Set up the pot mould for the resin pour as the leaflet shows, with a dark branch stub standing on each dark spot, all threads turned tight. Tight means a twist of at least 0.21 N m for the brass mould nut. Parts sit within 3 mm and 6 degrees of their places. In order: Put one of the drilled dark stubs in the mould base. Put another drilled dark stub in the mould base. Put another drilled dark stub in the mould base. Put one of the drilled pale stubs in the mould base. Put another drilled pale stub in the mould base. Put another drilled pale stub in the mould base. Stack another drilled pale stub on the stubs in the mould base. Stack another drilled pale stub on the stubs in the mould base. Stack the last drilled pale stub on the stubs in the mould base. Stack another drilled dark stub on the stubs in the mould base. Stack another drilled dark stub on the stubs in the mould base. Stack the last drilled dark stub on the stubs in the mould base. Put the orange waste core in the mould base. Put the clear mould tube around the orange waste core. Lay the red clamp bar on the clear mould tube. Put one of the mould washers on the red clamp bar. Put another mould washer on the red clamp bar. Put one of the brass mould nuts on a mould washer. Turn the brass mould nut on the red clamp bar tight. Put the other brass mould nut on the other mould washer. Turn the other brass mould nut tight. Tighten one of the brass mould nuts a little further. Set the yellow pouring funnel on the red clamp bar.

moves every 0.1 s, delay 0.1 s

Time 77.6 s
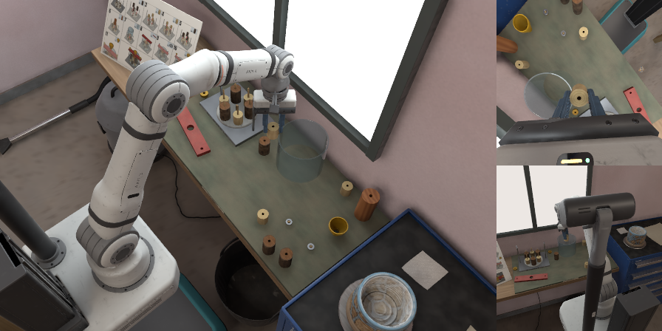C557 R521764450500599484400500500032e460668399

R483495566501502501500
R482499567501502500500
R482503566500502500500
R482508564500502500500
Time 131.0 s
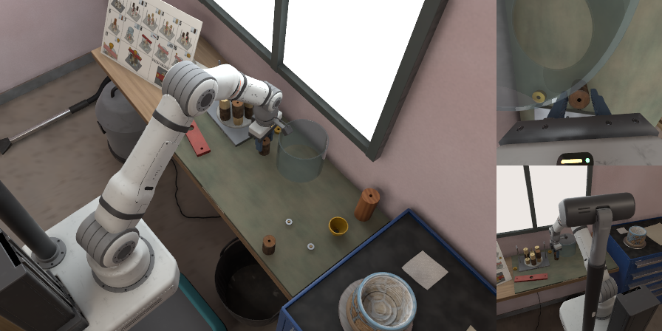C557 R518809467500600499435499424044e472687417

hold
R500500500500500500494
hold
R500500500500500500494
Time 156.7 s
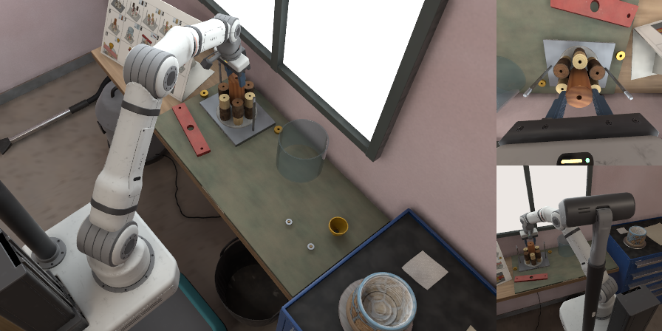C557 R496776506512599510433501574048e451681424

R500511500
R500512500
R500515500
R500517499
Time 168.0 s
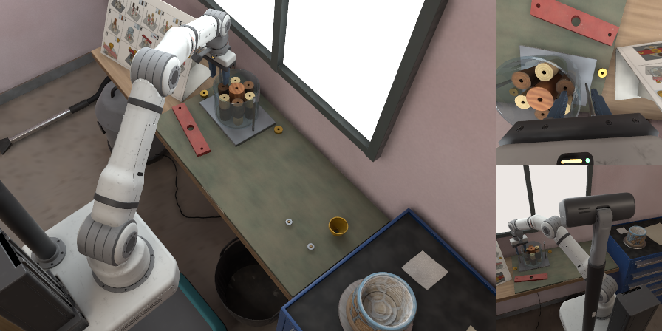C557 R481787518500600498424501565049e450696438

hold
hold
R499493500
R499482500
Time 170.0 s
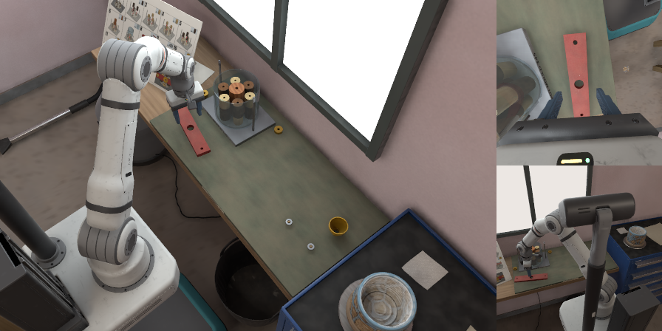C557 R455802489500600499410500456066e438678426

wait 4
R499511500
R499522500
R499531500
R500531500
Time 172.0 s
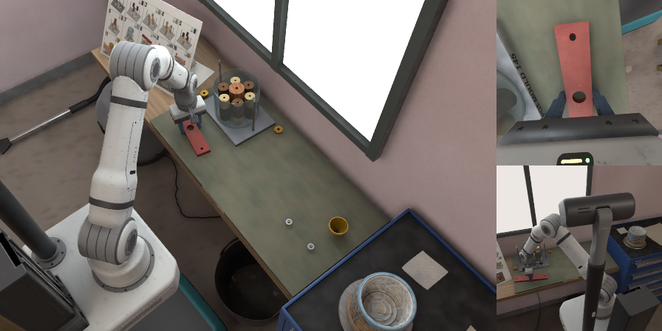C557 R456818489499600499410499457051e440687434

R500500500500500500490
R500498500500500500490
R500489500500500500490
R501478499
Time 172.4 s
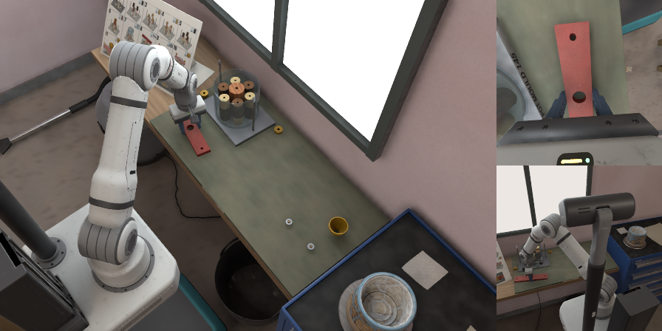C557 R455818489500600499410499456047e440687434

R505462497
R508450496500499500500
R514441497500498500500
R518439500500497500500
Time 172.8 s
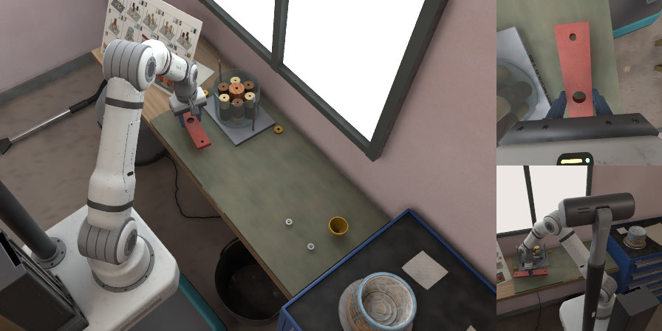C557 R457808489500600499410499456047e440680427

R524440504500497500500
R529444508500496500500
R536450514499495500500
R542456519499495500500
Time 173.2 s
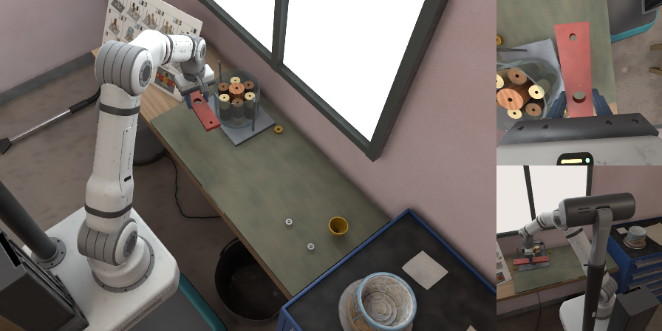C557 R466782490500600499412499452047e440672417

R547466525500495500500
R549477528500494499500
R544490528500495499500
R536500525500497499500
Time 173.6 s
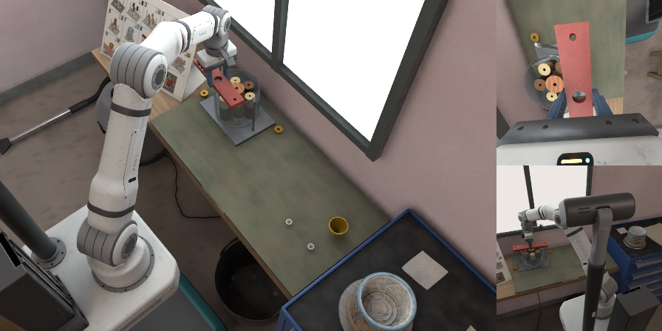C557 R484767499500600498416499446047e448676420

R523507517501499500500
R513509509
R505506504
R501502501
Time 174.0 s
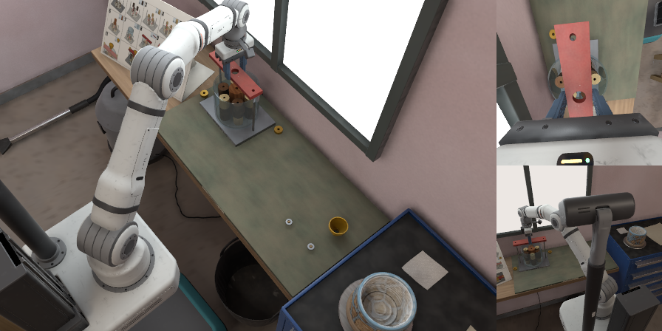C557 R495769506500600499418499443047e454685427

hold
hold
hold
hold
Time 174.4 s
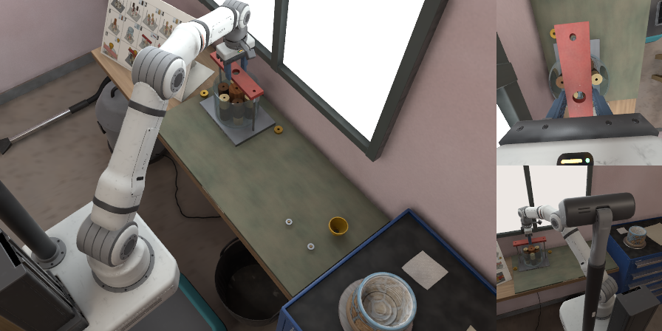C557 R495769506500600499417499444047e455686427

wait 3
R500505499
R500509499
R500511499
R500509500
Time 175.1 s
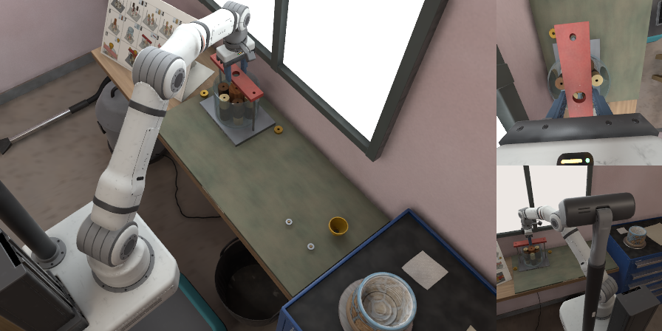C557 R495772506500600499417499444047e455686428

R500511500
R500515500
R500517500
R500516500
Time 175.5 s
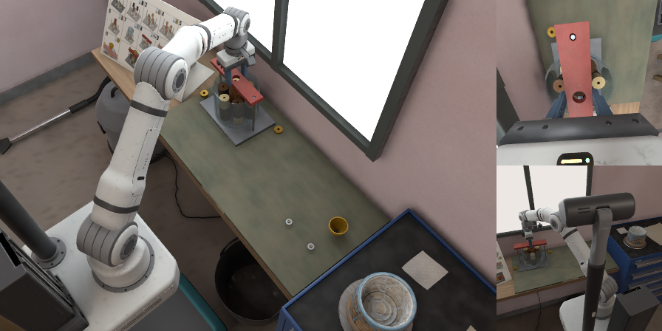C557 R495776506500600499417499444047e455687429

R500511499
R500506499
R500502500
hold
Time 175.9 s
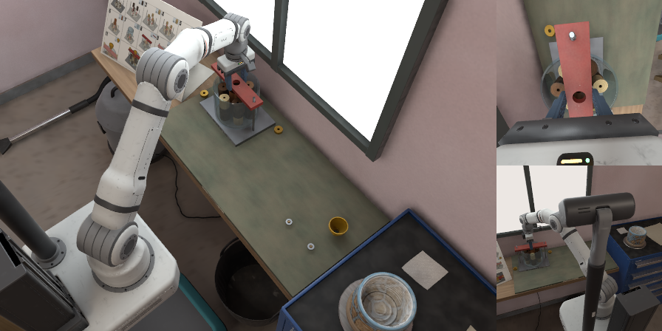C557 R496781506500600499418499443047e456689430

hold
hold
R500500500500500500515
hold
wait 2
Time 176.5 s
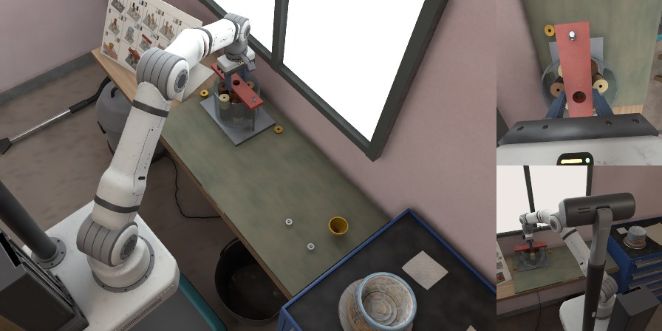C557 R496781506500600499418499443053e456689430

hold
hold
R500494499
R500484499
R505477493
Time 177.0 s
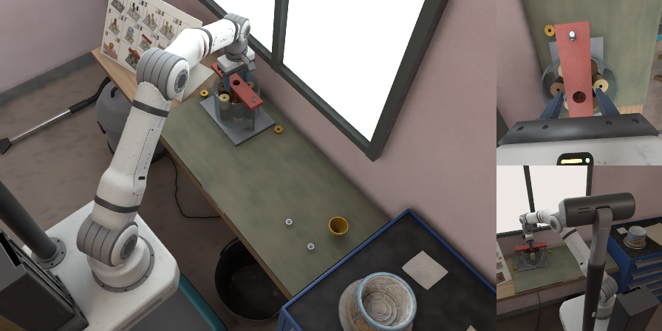C557 R496781506500600499418499443062e456689430

R512478481
R521486465
R528493452
R531501443500501500500
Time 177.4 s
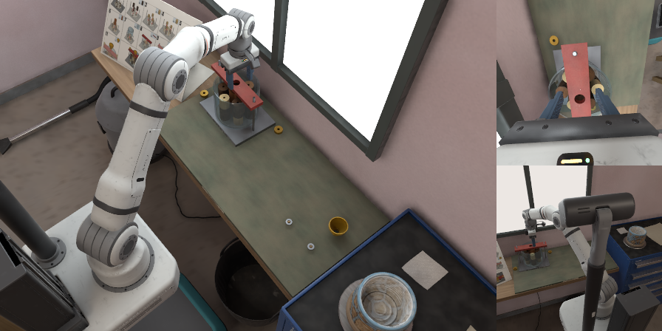C557 R500773499500600499418499443062e457683424

R531506440500502500500
R530509440499507499500
R529510441499513499500
R529512440500518500500
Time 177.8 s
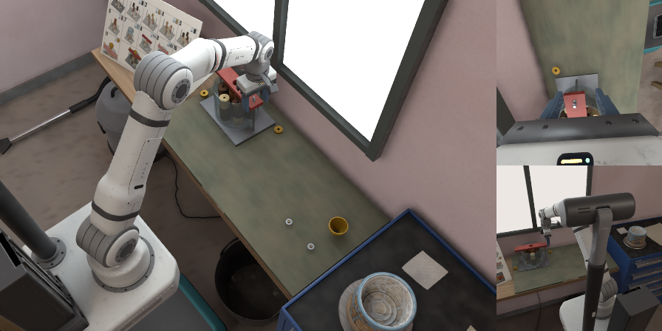C557 R512775476500600499415499447062e460675411

R528513440500521500500
R527514439499524500500
R526515440499525500500
R526516440500526500500
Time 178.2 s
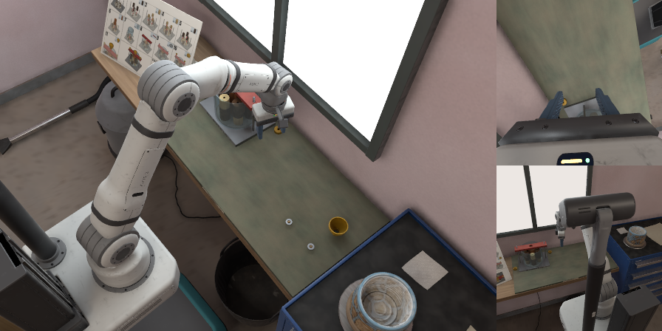C557 R523780452500600499404499472062e465671400

R526516440500528500500
R525517439499529500500
R524518439499529500500
R523518439499530500500
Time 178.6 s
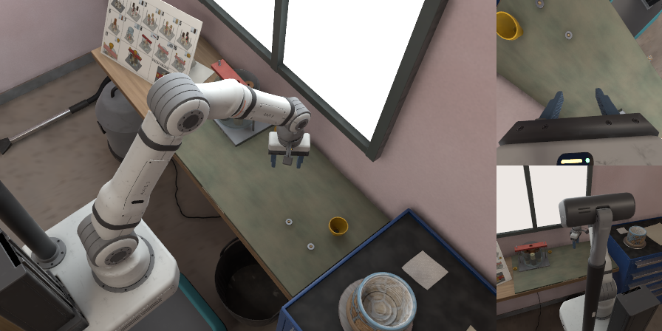C557 R533787428499600500401499510062e471671391

R522518440500530499500
R522519440499530499500
R521520439499530500500
R519518444499527500500
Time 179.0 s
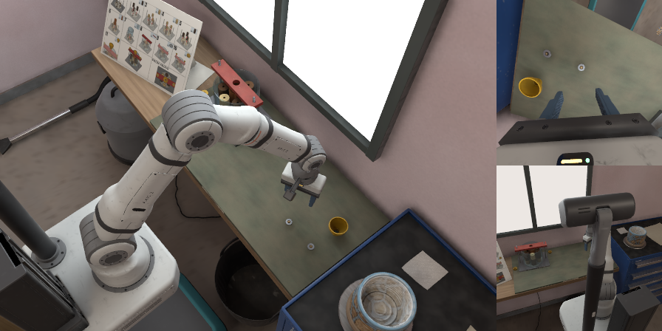C557 R541794404499600500413500550062e478672381

R516515451500520500500
R511512463500512499500
R508509474
R504505486499501500500
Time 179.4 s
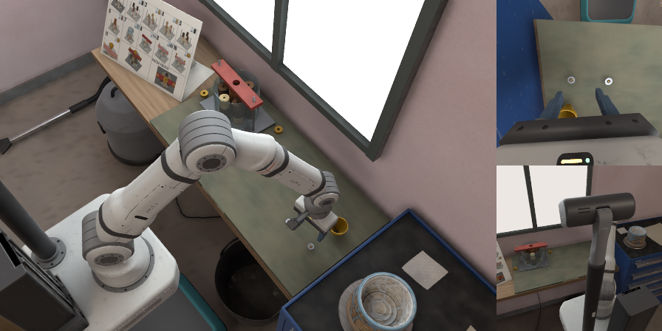C557 R548801384499600500432499573062e484676372

R502502494
hold
hold
hold
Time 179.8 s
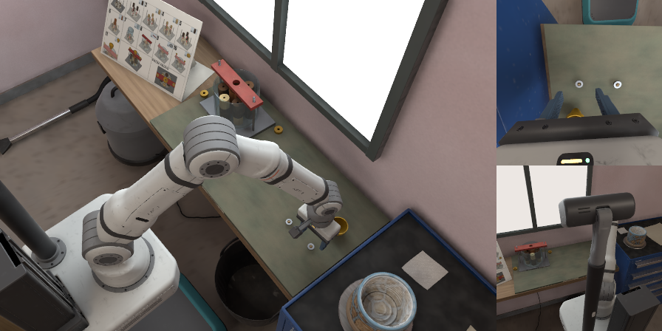C557 R549802380499600499432500574062e486677371

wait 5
R500510500500501500477
R500520500
R500528500
R500529500
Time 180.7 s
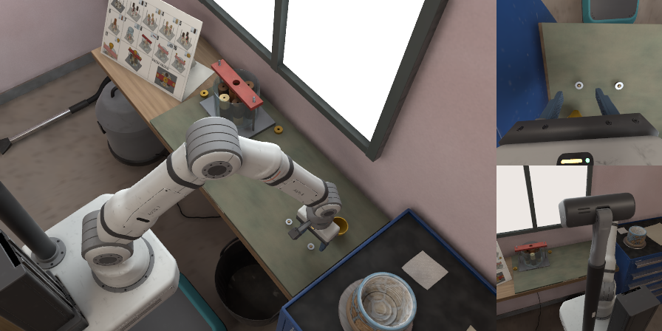C557 R549804380499600499433500574062e488678371

R499525500
R500518500
R500510500
R500505500
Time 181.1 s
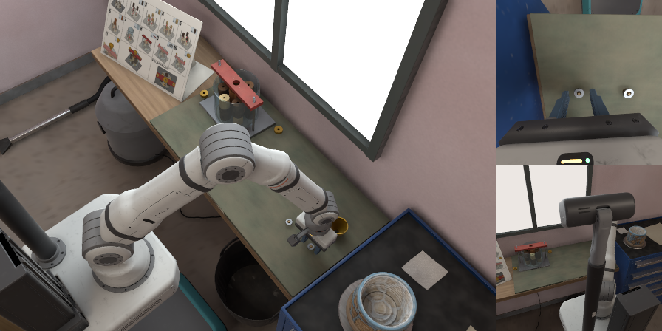C557 R549816380499600499433500574039e493684372

hold
hold
hold
R500500500500500500497
hold
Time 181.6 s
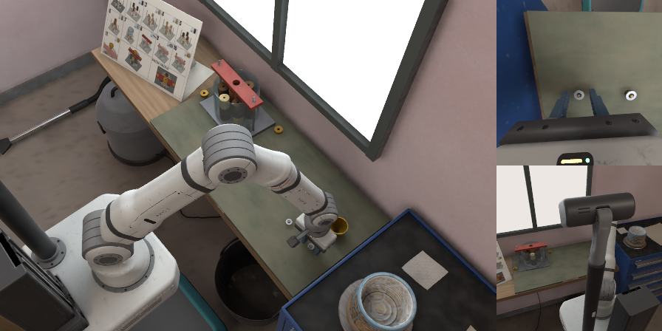C557 R549817380499600499433500574039e494685372

hold
R500500500500500500497
hold
R500500500500500500497
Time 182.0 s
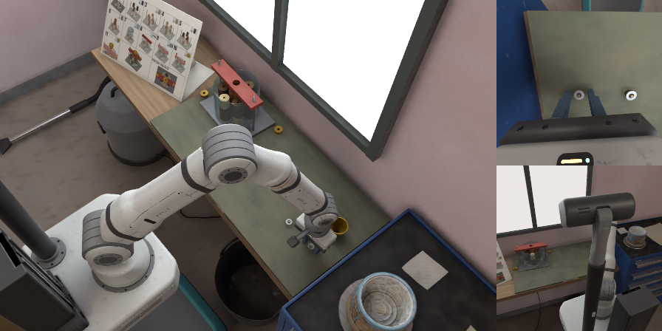C557 R549817380499600499433500574033e494685372

hold
R500499500501500500497
hold
R500500499500500500497
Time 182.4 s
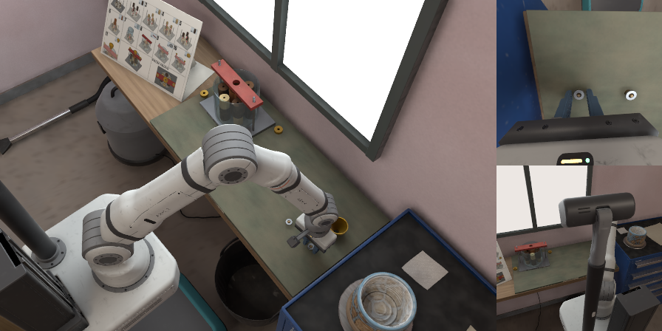C557 R549817380499600500433500574027e494685372

hold
R499500500500500500497
hold
R500499500500500500497
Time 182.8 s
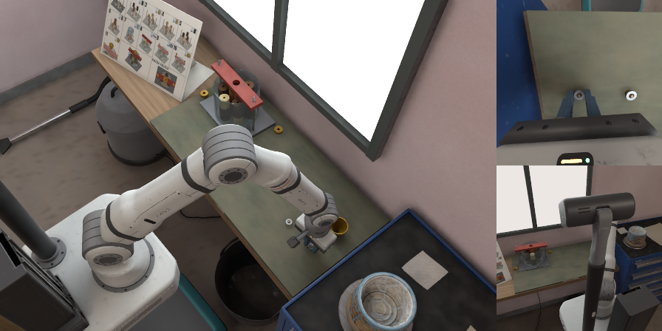C557 R549817380499600500433499574021e494685372

hold
R500500500
R499498500500500500497
R500490500
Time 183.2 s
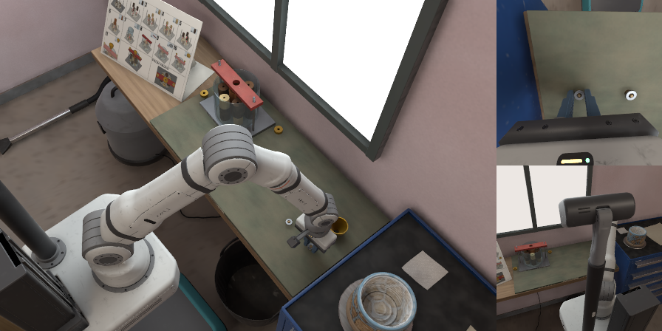C557 R549817380499600500433500574020e494685372

R500479503
R500465513
R498456525
R493454538
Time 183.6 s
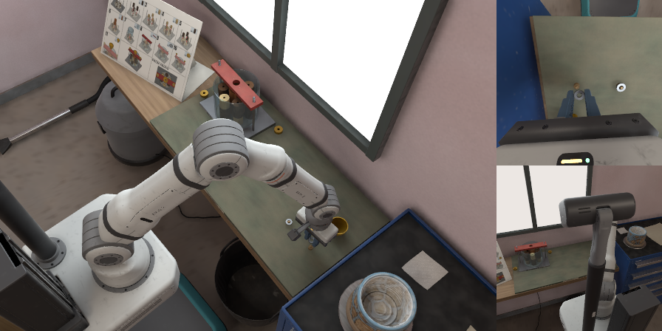C557 R549807383499600500433500574020e490680372

R487457545
R482462550
R480466553
R478470555
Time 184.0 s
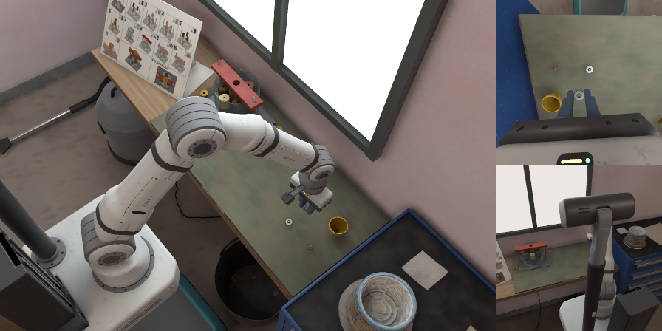C557 R543791401499600499433500574020e479672379

R477472555
R475475555
R475477556
R474479557
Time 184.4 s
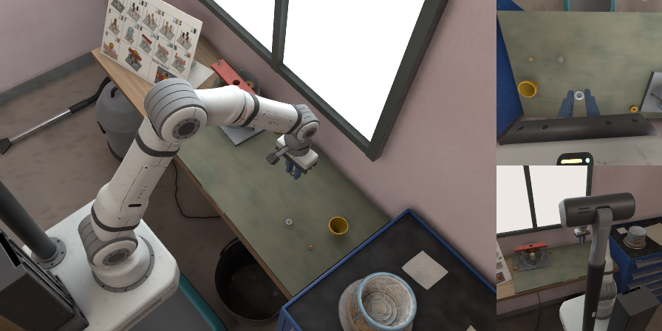C557 R536781420500600499433501574020e469668386

R474480558
R474481558
R474483558
R474484558
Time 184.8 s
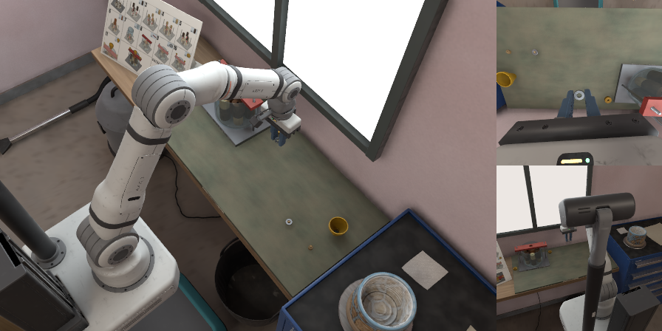C557 R524772446500600499433501574020e463668394

R474486559
R475488559
R476490557
R480493551
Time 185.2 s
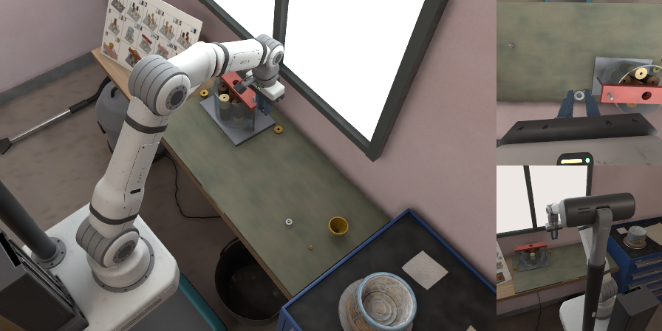C557 R516767467500600499433501574020e459671405

R484497542
R491502528
R496506516
hold
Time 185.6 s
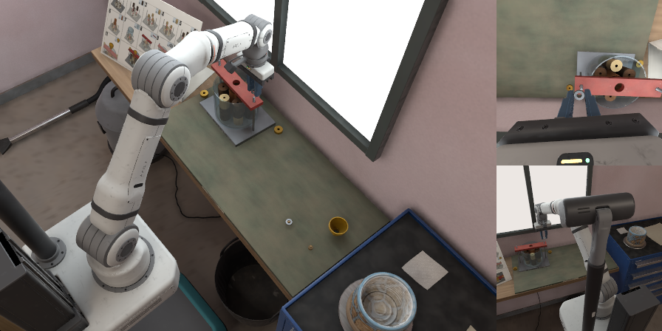C557 R509766484500600499433501574020e459676414

R500502502
hold
hold
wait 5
R500506499499500500500
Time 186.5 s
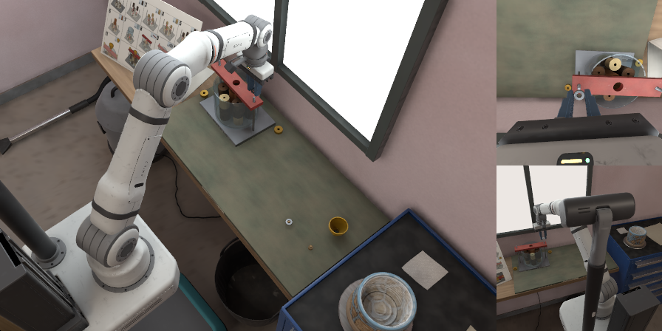C557 R509767486500600499433500574020e459677415

R500513499
R500516500
R500514500
R500511500
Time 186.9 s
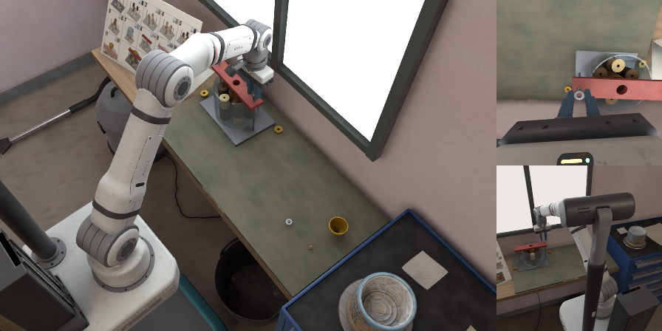C557 R509772486500600498433501574020e460679416

R500509500
R500510500
R500511500
R500509499
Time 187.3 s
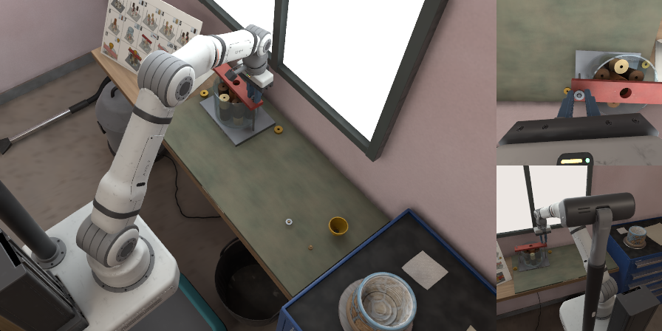C557 R509776486500600498433501574020e460680418

R500506499
hold
hold
hold
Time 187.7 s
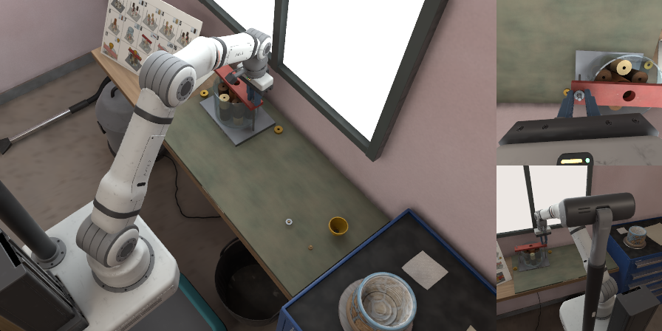C557 R509778486500600498433501574020e461681418

R500499500500500500519
hold
hold
hold
R499498500
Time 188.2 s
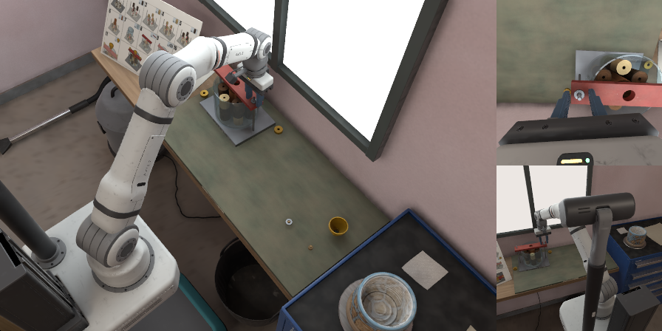C557 R509778486500600498433501574039e461681418

R499488500
R500477500
R501468497
R503467492
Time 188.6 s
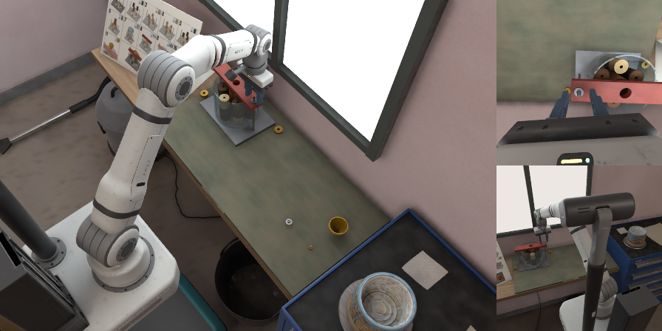C557 R509774486500600498433501574039e460679417

R508478475
R514495458
R519510443
R520518438
